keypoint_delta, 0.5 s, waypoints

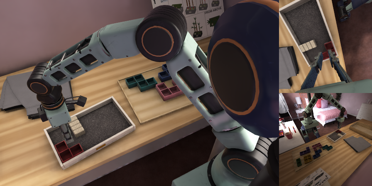R -265 761 470, -1 100 0, 44 1 -90, 24. Camera 876, -1 76 65, 100 2 0

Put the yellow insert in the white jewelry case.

R647496630504500501500500499
